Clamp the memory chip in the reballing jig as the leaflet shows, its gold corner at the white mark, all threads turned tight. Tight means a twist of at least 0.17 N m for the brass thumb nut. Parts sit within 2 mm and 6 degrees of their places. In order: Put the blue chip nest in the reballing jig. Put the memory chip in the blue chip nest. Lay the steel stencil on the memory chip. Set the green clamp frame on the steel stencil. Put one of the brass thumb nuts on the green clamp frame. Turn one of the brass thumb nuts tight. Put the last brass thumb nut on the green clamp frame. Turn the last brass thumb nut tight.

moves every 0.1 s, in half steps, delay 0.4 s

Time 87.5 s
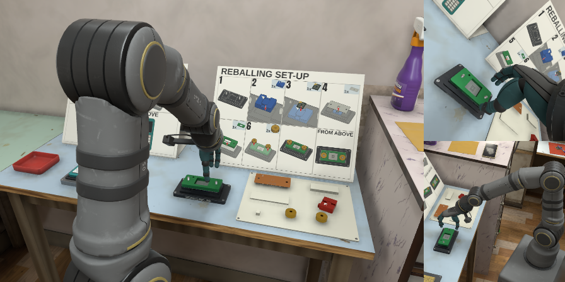C528 R498608417502600499525501597054t512506605i520572605m505573605e476519326

R628534440
R615538445
R597538453500500500500
R572536465
R550530477
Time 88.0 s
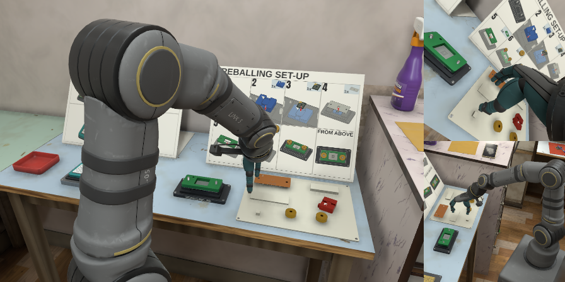C528 R523607406501600500525500597054t512506605i520572605m505573605e481520325

R529520488
R514510494
hold
hold
hold
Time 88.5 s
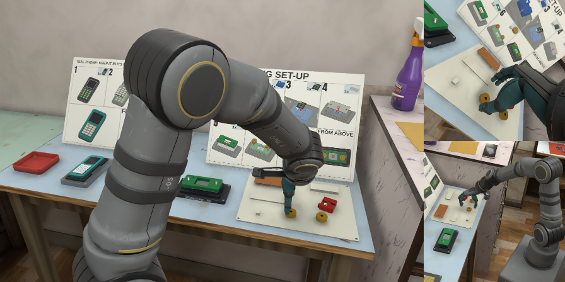C528 R544615396500600500525500597054t512506605i520572605m505573605e492523328

hold
hold
hold
hold
R497500501
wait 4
